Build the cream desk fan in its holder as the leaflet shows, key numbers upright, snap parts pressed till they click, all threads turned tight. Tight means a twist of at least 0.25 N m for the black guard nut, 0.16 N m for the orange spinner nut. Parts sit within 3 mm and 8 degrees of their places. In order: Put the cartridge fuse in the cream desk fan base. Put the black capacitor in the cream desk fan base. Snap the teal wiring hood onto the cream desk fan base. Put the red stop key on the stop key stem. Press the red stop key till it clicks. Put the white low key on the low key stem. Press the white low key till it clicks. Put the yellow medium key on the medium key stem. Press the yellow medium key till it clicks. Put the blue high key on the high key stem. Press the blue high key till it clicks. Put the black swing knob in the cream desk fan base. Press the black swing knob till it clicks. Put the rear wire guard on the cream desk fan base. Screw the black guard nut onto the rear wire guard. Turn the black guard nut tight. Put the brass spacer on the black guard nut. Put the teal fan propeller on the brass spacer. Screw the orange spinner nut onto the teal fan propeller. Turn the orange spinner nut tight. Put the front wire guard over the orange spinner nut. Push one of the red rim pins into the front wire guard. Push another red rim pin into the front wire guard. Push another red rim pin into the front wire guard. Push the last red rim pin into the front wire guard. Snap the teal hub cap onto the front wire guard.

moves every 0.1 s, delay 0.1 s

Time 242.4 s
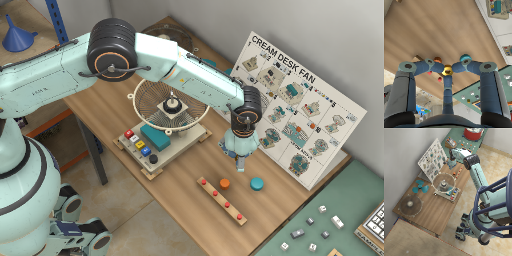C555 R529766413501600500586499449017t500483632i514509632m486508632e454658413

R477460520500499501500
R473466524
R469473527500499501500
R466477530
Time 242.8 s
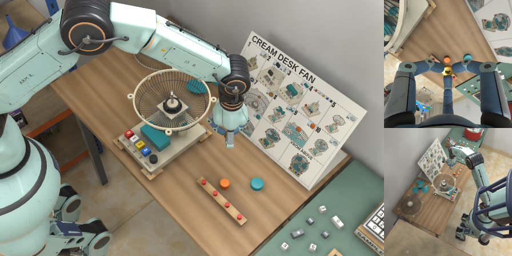C555 R519749421501600500587499451017t500483632i514509632m486508632e443643417

R464482531500499501500
R463486533
R463489533501499501500
R463490533
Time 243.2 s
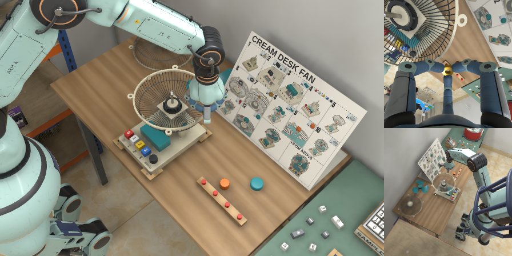C555 R503740435501600500588499452017t500483632i514509632m486508632e430631422

R463490533500499501500
R464493531
R468496528500499500500
R478501520
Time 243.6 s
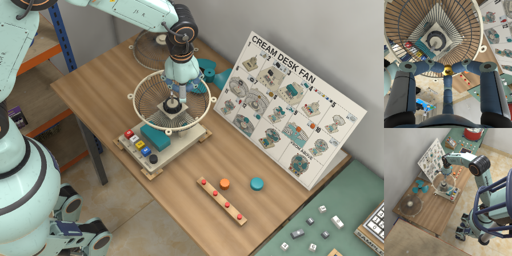C555 R487736449501600500588499453017t500483632i514509632m486508632e419624426

R488505510
R496506503501500501500
R499505501
hold
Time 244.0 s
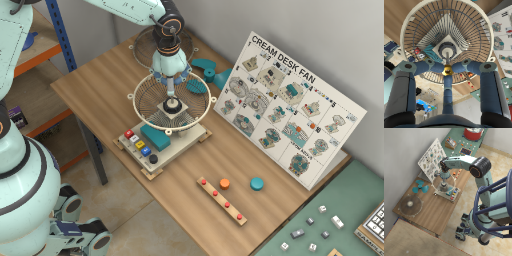C555 R481738454501600500589499454017t500483632i514509632m486508632e415623428

Rt500503499i496496497m505497496
R500500500
hold
hold
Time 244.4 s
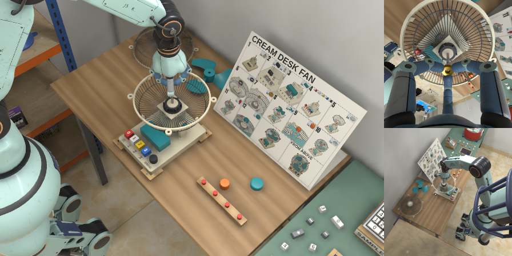C555 R480738454500600500589500454017t500483632i515508632m486508632e416623428

hold
R500504500
R500508500
R501511500
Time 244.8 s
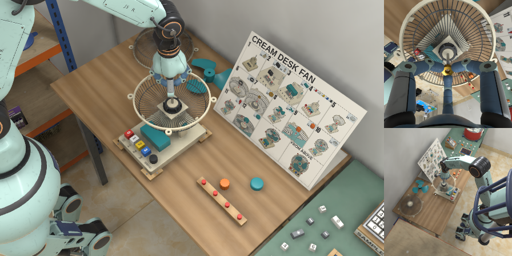C555 R480739454500600500589500454017t500483632i515507632m486508632e416623428

R501512500i495498497m504497497
R500515500
R500517500
R500518500
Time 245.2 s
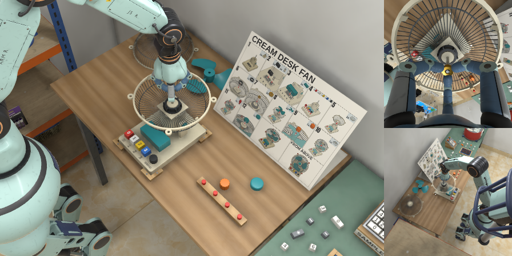C555 R481745454500600500589500454017t500483632i515508632m486508632e419625429

R500517500
R500515500
R500515500
R500513500
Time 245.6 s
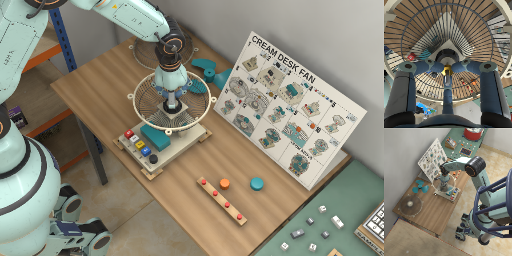C555 R481753454500600500589500454017t500483632i514508632m486507632e423628431

R500510500
R499507500
R500504500
hold
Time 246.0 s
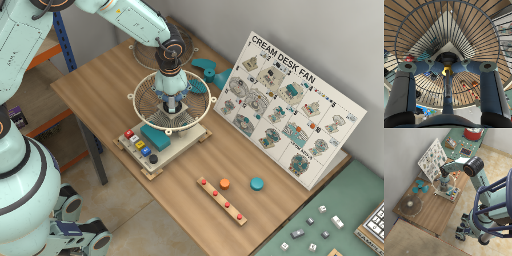C555 R481757454500600500589500454017t500483632i514508632m486507632e425630432

R500501500
hold
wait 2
R500500500t500502499i498499499m502498499
Rt500500499i499500500m501500500
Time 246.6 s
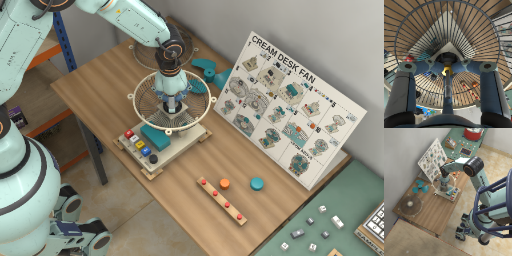C555 R481757454500600500589500454017t500483632i514508632m486508632e425630432

R500499500t500498500i502501500m498501500
R500497500t500496500i504502500m496502500
R500488500t500490501i509505500m490506500
R501477500500499500500t500484504i514508504m485509504
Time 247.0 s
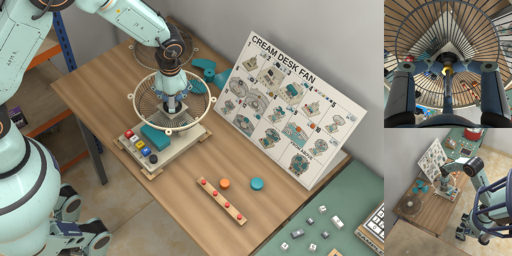C555 R481756454500600500589500454022t500481632i516509632m484509632e425630432

R502465503500498500500t500488503m488507504
R504458509500498500500t500493502
R510463522500498500500t500498501
R518474534500497501500t500499500
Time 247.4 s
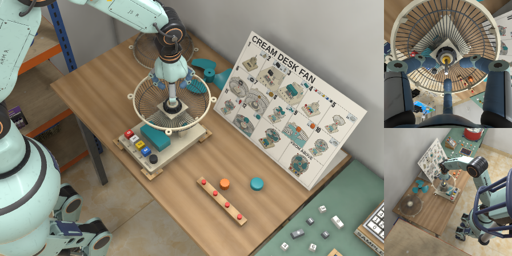C555 R482742456501600501590500456052t500466635i529517636m470517636e418625430

R523489542499497501500
R524500546500498500500t500500501
R524509546500498500500
R523513545500497500500
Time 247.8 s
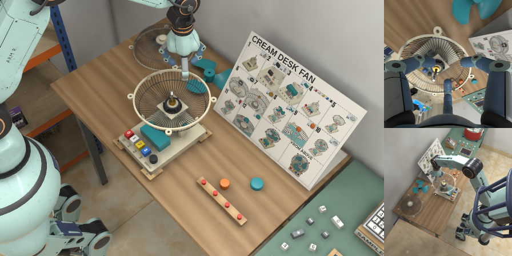C555 R490736473500600500591500459054t500465636i530517636m470517636e423631437

R523517545501497499500
R523520544501498499500t500500499
R522525542501498500500
R521529539501497500500
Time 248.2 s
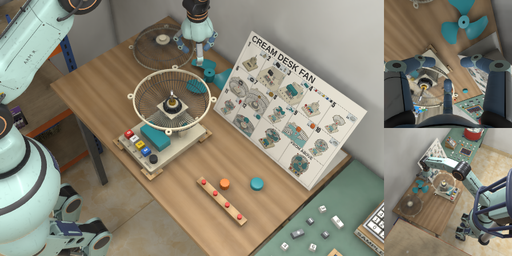C555 R502744495500600499593500463053t500465636i530517636m470517636e436653451

R519535535501497499500
R516541530501497499500
R512546521501497499500
R508549514
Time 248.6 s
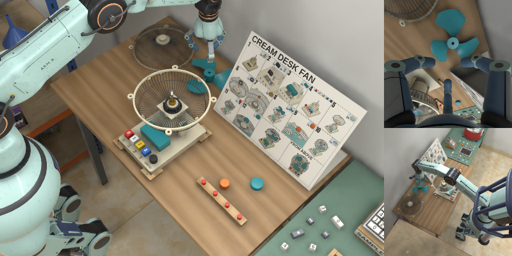C555 R508757508499600499594500466054t500465636i530517636m470517636e442671458

R504547507501498499500
R502542502500498499500
R501529500
R500516500501499499500
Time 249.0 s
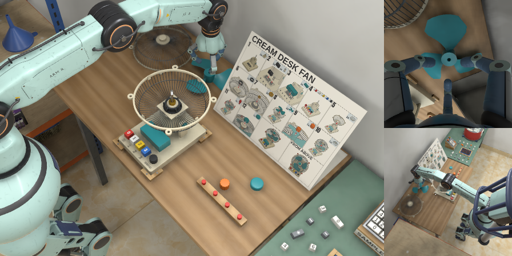C555 R510777512500600499595500469054t500465636i530517636m470517636e444689462

R500508499
R500505499
hold
hold
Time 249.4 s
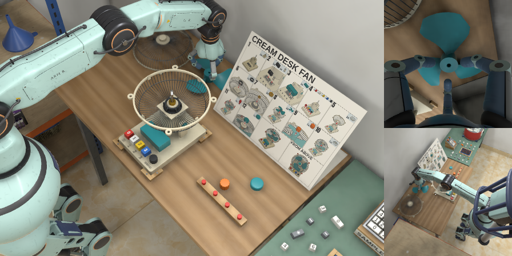C555 R510782512500600500595500470054t500465636i530517636m470517636e445691462

hold
hold
hold
R501505500
R502510500500500501500
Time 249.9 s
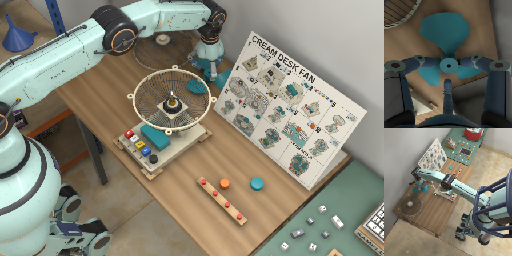C555 R510782512501600500595499470054t500465636i530517636m470517636e445691462

R502513499
R501513499500501500500
R500509500
R500506501
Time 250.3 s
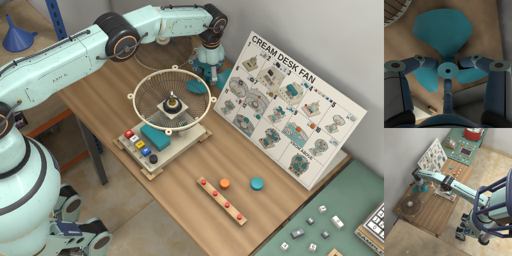C555 R511788512500600500595500469054t500465636i530517636m470517636e445697462

hold
R500501500
hold
hold
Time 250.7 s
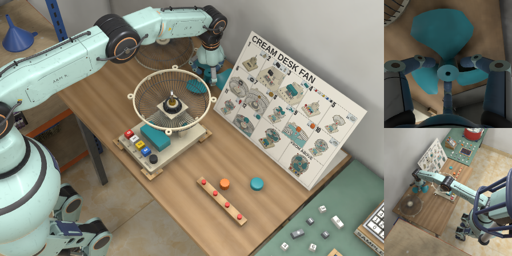C555 R511789512500600500595500469054t500465636i530517636m470517636e445698462

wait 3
Rt500505497i496498497m505498497
hold
Ri496498497
Ri497498499m503498499
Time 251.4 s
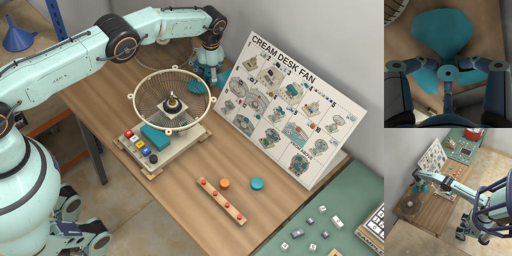C555 R511789512500600500595500469045t500470633i527515633m474515633e445698462

Ri495497500m505497500
Rt500501500m505497500
Rt500497501i495498500m505497500
Ri498499499m501500499
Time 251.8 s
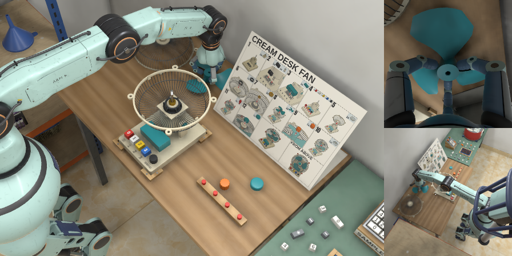C555 R511789512500600500595500469038t500470633i523513633m478513633e445698462

Rt500504499i497498498m503499498
Rt500509497i494497496m506497496
Rt500511496i491495495m509495495
Ri491495495m509495495
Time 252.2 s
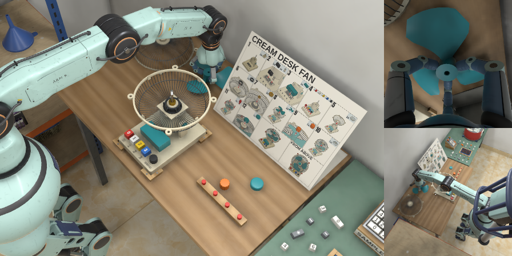C555 R511789512500600500595500469034t500473633i521512632m480512632e445698462

R500494500t500505498i493496496m507496496
R500483500t500504498i494497497m506497497
R500470500500502500500
R500460500500504500500
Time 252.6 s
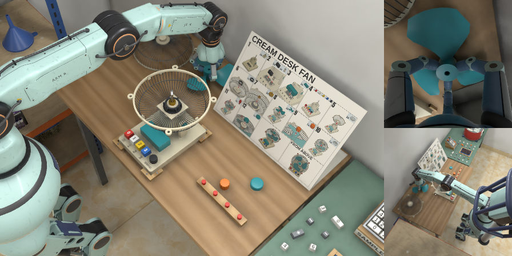C555 R511784512500600500595500469034t500473633i521512632m480512632e445695462

R499452499500504500500
R497449497500504501500
R495448495500505501500
R492449491499505501500t500505497i493496496m507496496
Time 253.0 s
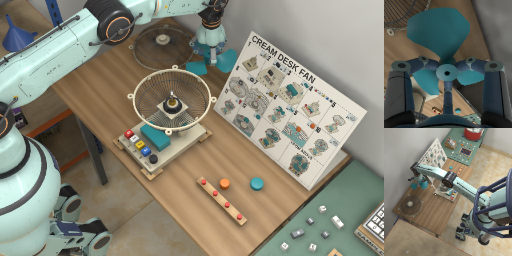C555 R510763511500600500593500463034t500473633i521512632m480512632e443680460

R486451486499505500500t500506497i492495495m508496495
R480458480500505500500m509496495
R474466473500505500500
R469476467499505501500
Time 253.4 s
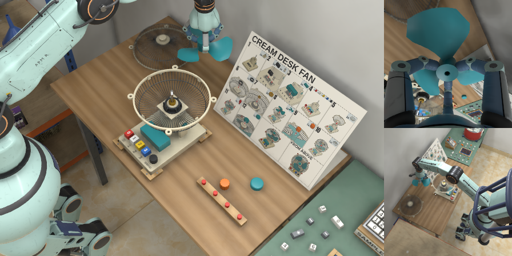C555 R503743504500600501590500456033t500473632i521512632m480512632e437659455

R468484462499505501500i491495496
R470488459500505501500
R474489456500505501500
R478488454499505501500
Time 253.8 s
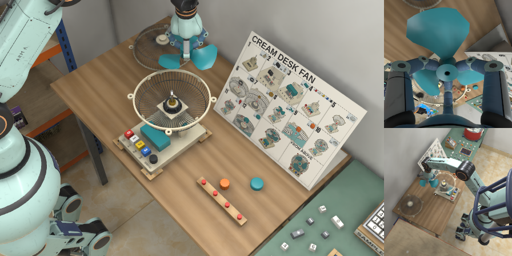C555 R490736487500600501586500449033t500473632i521512632m480512632e426637444

R482488451499505501500
R486490451499505501500
R490493453499505500500
R492496456499504500500
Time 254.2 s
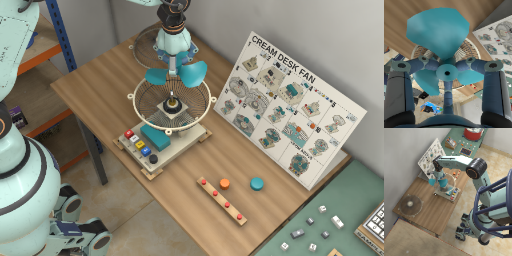C555 R483731466500600500582500443033t500473632i521512632m480512632e417625433

R494501468499503501500
R497506483
R500507495
R500506499
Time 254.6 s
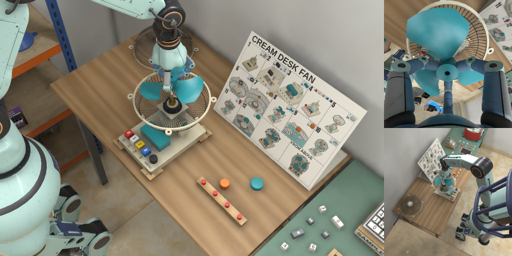C555 R481732454500600500580500440033t500473632i521512632m480512632e413621427

hold
R500501500
hold
R500500500
hold
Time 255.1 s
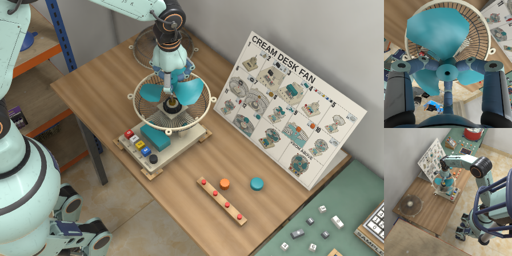C555 R481734454499600500580500440033t500473632i521512632m480512632e414622427

Ri491496495m509497496
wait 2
R500503499501502499500
R500506498502504499500
R500509499502506500500
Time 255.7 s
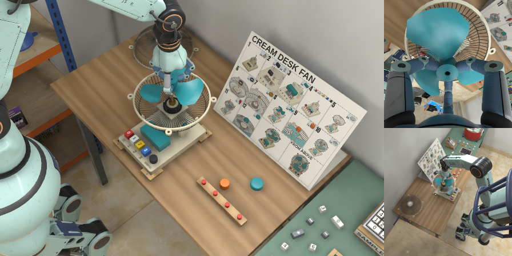C555 R481734454500600500579500439033t500473632i521512632m480512632e414622427

R500511499502506500500
R500513500502504499500
R500515500501503499500
R500516500
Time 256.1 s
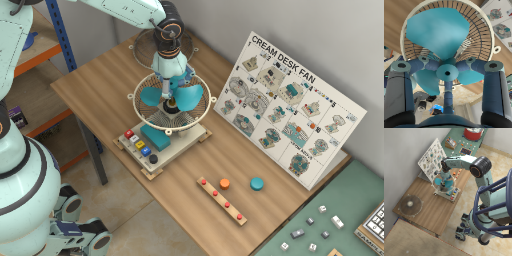C555 R481739454501600503574502433033t500473632i521512632m480512632e416623427

R500516500
R500515500
R500513500
R500510500
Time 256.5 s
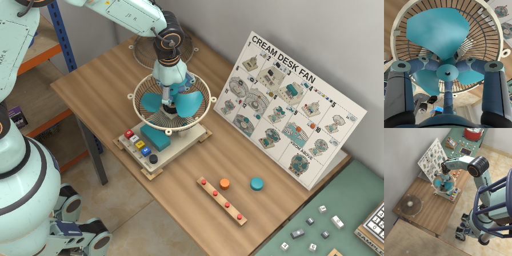C555 R481746454501600503573501432033t500473632i521512632m480512632e419625429

R500508500
R500506500
R500504500
hold
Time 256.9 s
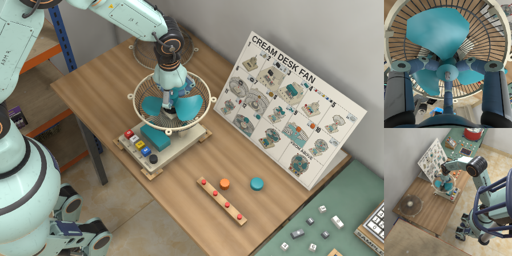C555 R481750454501600503573501432033t500473632i521512632m480512632e421627430

hold
hold
Ri490496495
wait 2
Rt500503499i495498497m505498498
R500499500t500499500i500499500m501500500
Rt500498500i502501500m498501500
R500497500500499500500t500496500i503502500m496502500
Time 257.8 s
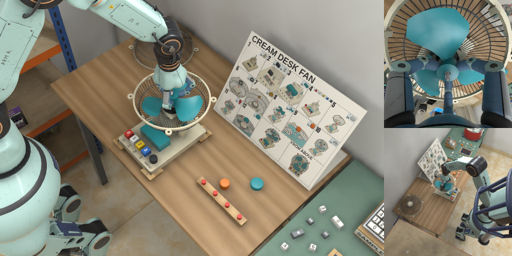C555 R481750454501600503573501432035t500473632i521513632m480513632e421627430

R500487500500496500500t500494502i506504501m493504501
R501476498500490500500m493503502
R506469491500479501500t500498501i504502501
R514468482499469500500
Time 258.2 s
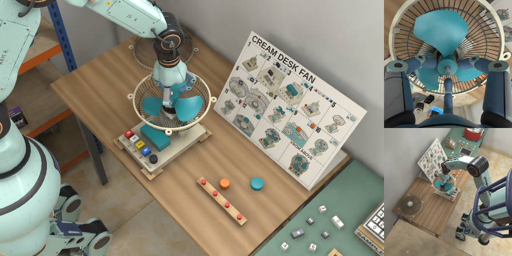C555 R481744454501600503578501437047t500467634i527516633m474516633e419625428

R522479472499464500500
R527493465499463500500
R530504462499464500500
R530509462499464500500
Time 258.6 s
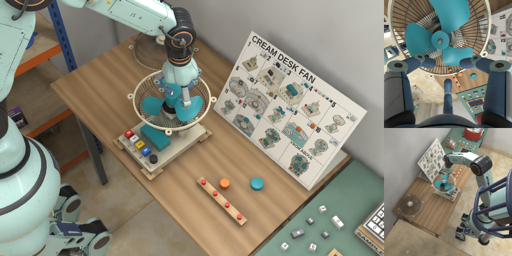C555 R489735443499600503599501483050t500467634i528516633m472516634e420624424

R528512463499464499500
R528515463499463499500
R528518464499463499500
R527520465499464499500
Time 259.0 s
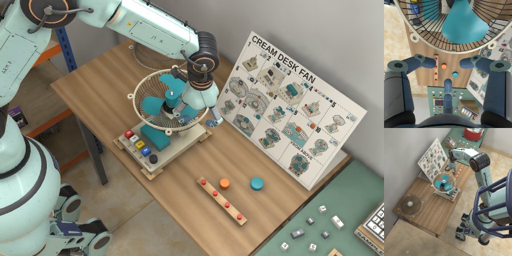C555 R502740426498600502593501537050t500467634i528516633m471516634e430631418

R525523467499464498500
R523527470499464498500
R521533473499464499500
R518538477499464499500
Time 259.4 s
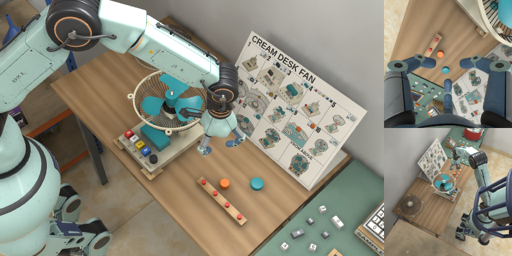C555 R513750411498600500559501581050t500467634i528516633m471516634e441640413

R513542483499464498500
R509545489500464498500
R505545495500465499500
R501541499500469499500
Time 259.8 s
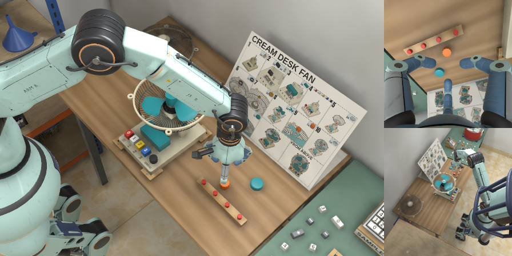C555 R520769403499600500508500600050t500467634i528516633m471516634e451653409

R500530501500478499500
R500516500500488499500
R499509500500493499500
R500505500500496499500
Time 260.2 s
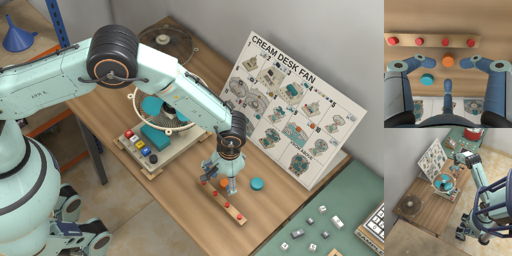C555 R520782403499600500474500597050t500467634i528516633m471516634e456661408

hold
hold
hold
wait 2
R499504500500501500500t500502499i498499499m501499499
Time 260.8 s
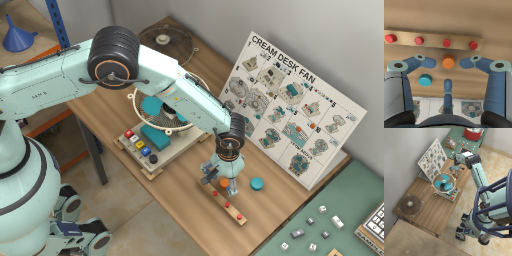C555 R520783403500600500471500596050t500467634i528516633m471516634e456662408

R499509500499502500500t500505498i495497498m505497498
R500512500499502500500t500501499i499499499m501499499
R500511500500502500500t500503498i496498498m504498498
R500508500t500498501i499499500m502499499
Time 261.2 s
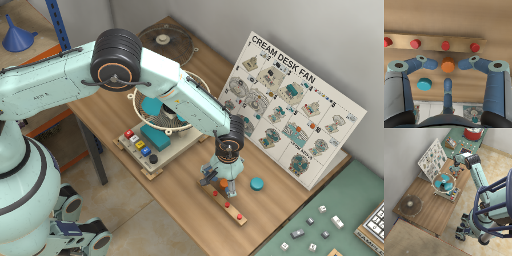C555 R520787403500600499473501596044t500470632i526515632m474515633e457664409

R500505500t500501501i496497499m505497498
Ri501501501m499500501
R500501500t500501499i498499500m502499500
R500501500t500501500i502502501m498502501
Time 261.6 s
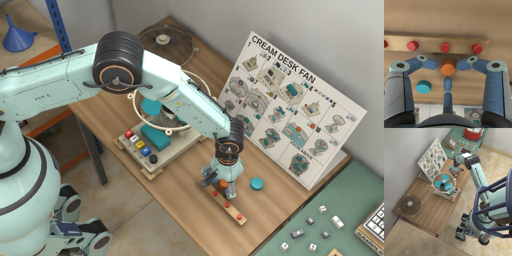C555 R520789403500600500474500597040t500471633i523513632m477513632e458665409

Ri502501501
Rm498501501
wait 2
Rt500506500i496498500m504497500
hold
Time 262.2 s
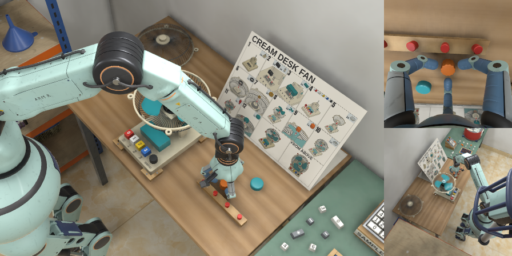C555 R520789403500600500474500597041t500472633i525514633m475514633e458665409

Ri495497500m505497500
Rt500503500i496497500m505498500
Rt500503500i496497500m505498500
Ri495497500m505498500
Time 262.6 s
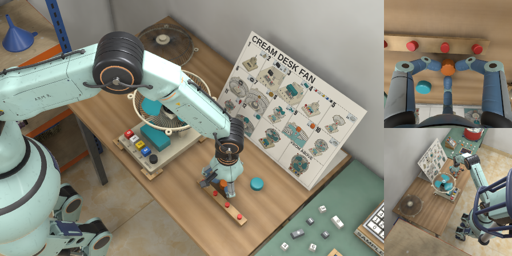C555 R520789403500600500474500597028t500478633i520511633m481511633e458665409

Rt500503500i495498500m505497500
Rt500500499i498499499m502499499
Rt500502497i495498496m504497496
hold
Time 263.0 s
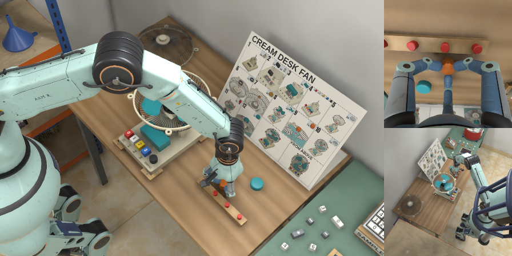C555 R520789403500600500474500597024t500479633i518510634m483510634e458665409

R501495499500499500500i496498497
R502485497500497500500t500502499i497498498
R507475490500493500500m504498498
R515470480500487500500t500503499i496497498m505498498
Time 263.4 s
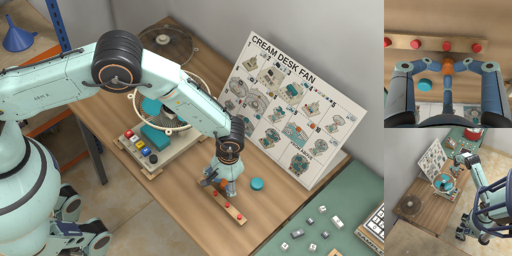C555 R520786403500600500472500596023t500479632i517509632m484509632e457664408

R517465479500484501500t500504498i495497497m506497497
R512458485500483501500i494496496m506497496
R503454497500482500500t500505498m507496496
R493456509500482500500t500505497i493495495m508496495
